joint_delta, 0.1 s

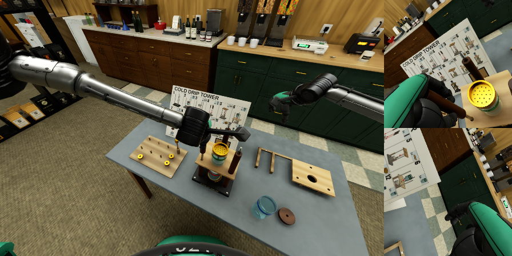R joints 69 69 -71 99 52 -59 25, 559 -368 1002, 5 -25 -97, 99 14 1, 70, tips 15 4 124, 24 89 126, 7 89 125, -10 40 66, -21 39 59. L joints 110 21 -115 122 52 -68 103, 402 -39 1006, 4 -2 -100, -98 18 -4, 15, tips 15 -33 124, 24 -63 125, 6 -62 125, -10 -41 58, -22 -41 53. Torso joints 330. Base. Head 0 43. Camera 103 0 1388, 70 0 -72, 0 -100 0

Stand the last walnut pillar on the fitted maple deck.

R500499500499500500500499t500499500i500500500m500500500l500500500 L489497494496486501506486t500496499i499502500m500502500r501500501l500500500 B500500500 E499499
